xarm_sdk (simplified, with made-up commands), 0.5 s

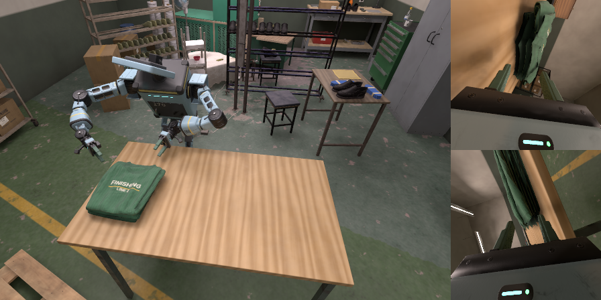R 640 -234 78, 55 79 -26, -17 -20 -97, 50. L 533 77 73, 92 -29 -27, 26 -8 96, 61. Base. Camera 1582 641 1045, -75 -10 -65, -14 99 1
right.set_servo_cartesian([639.9, -234.4, 77.5, -104.8, 1.4, -35.1])
right.set_gripper_position(383)
left.set_servo_cartesian([532.9, 77.2, 73.4, 105.7, -0.1, 72.4])
left.set_gripper_position(468)
base.move(0.0, 0.0, 0.0)

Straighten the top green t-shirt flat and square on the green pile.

right.set_servo_cartesian([651.7, -213.0, 84.2, -105.6, 1.1, -28.3])
right.set_gripper_position(360)
left.set_servo_cartesian([544.5, 26.9, 70.8, 105.2, 0.1, 73.3])
left.set_gripper_position(378)
base.move(0.1, 0.0, 0.0)
